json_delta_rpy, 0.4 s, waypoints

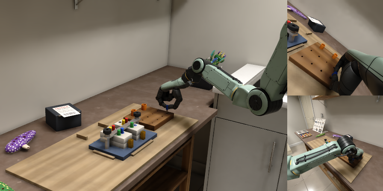R 666 14 862, 9 3 -100, 93 34 9, 0, tips 22 40 128, 25 66 131, 8 52 79, -13 50 70. Base. Camera -459 1140 1477, 71 -62 -33, -64 -76 5

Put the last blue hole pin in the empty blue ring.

{"arm": {"position": {"x": -19.7, "y": 64.6, "z": 49.5}, "rotation": {"roll": -0.4, "pitch": 0.2, "yaw": 7.1}, "thumb": {"thumb_x": 0.7, "thumb_y": 7.8, "thumb_z": -3.4}, "index": {"index_x": 1.1, "index_y": -7.5, "index_z": -3.6}, "middle": {"middle_x": 0.0, "middle_y": 2.0, "middle_z": -2.4}, "ring": {"ring_x": 0.0, "ring_y": 1.5, "ring_z": -3.1}}}
